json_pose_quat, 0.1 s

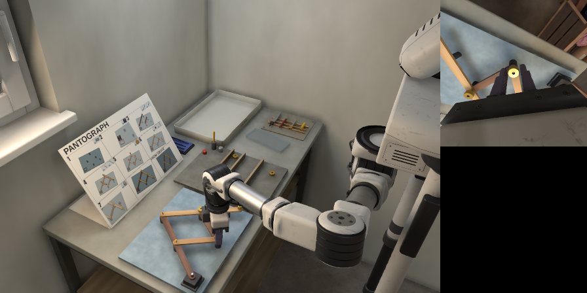R 589 239 61, -1 1 -100, -60 80 1, 28. Camera 227 890 928, 39 -71 -59, -87 -48 1
{"arm": {"position": [0.589, 0.239, 0.061], "rotation": [0.001, 0.317, -0.948, -0.007], "gripper": 0.028}}

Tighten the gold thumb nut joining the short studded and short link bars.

{"arm": {"rotation": [-0.002, 0.544, -0.839, -0.007]}}
